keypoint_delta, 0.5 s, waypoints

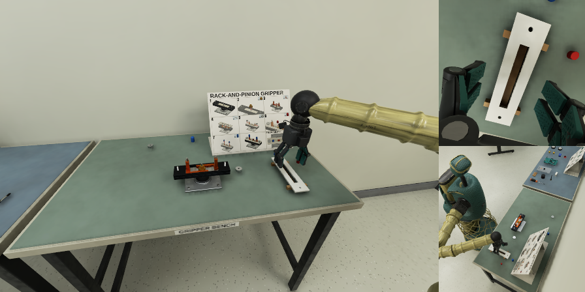R 278 414 555, 0 100 0, 98 0 17, 83. Head -14 32. Camera 487, 0 53 85, 100 0 0

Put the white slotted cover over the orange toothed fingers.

R501511498514501503487501497
